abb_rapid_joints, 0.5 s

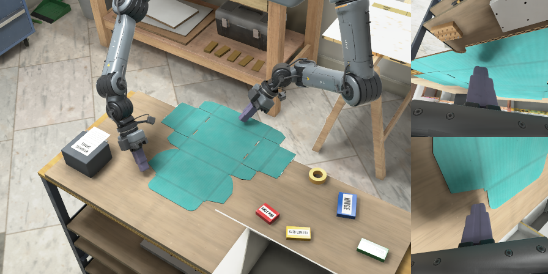R joints 46 30 -74 57 -38 5 105, 567 -138 48, 24 56 -79, -1 82 58, 0. L joints 25 30 -123 107 57 -47 31, 194 11 50, 53 -40 -75, 60 80 0, 0. Torso joints 664. Base. Camera 1332 778 1380, -53 -45 -72, -59 80 -6
T_ROB_R: MoveAbsJ [45.6,29.8,-73.9,57.5,-38.4,4.8,105.0], vmax, fine, tool0;
T_ROB_R: g_MoveTo 0.0;
T_ROB_L: MoveAbsJ [24.7,29.8,-123.1,107.3,57.1,-46.5,31.4], vmax, fine, tool0;
T_ROB_L: g_MoveTo 0.0;
Set_torso [663.7];
Set_base [0.0,0.0,0.0];

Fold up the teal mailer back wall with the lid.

T_ROB_R: MoveAbsJ [44.5,28.5,-73.1,55.6,-37.3,7.8,104.1], vmax, fine, tool0;
T_ROB_L: MoveAbsJ [23.2,29.0,-122.3,102.5,54.3,-44.1,35.0], vmax, fine, tool0;
